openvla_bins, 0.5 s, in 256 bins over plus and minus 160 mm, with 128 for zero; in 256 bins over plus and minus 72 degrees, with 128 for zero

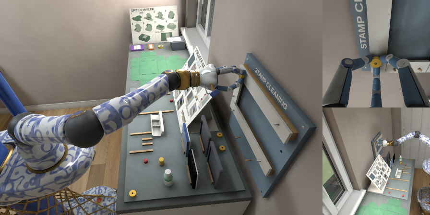R 278 -114 711, 100 -8 3, 0 30 95, 19, tips 0 -17 146, 14 9 146, -15 10 146. Base. Camera 801, -4 -74 -67

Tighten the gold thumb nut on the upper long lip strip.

128 128 128 190 122 131 7 128 128 128 129 128 128 128 128 128 128 128 128
